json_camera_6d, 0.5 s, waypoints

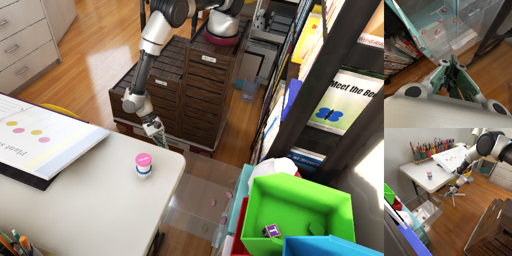R -118 94 1132, 43 87 24, -88 46 -9, 0. Camera 1492, 9 -68 -73
{"arm": {"position": [-0.118, 0.094, 1.132], "rotation": [0.186, 0.173, -0.967, -0.883, 0.462, -0.087], "gripper": 0.000}}

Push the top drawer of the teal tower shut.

{"arm": {"position": [-0.088, 0.144, 1.160], "rotation": [0.154, 0.163, -0.974, -0.885, 0.461, -0.063], "gripper": 0.000}}
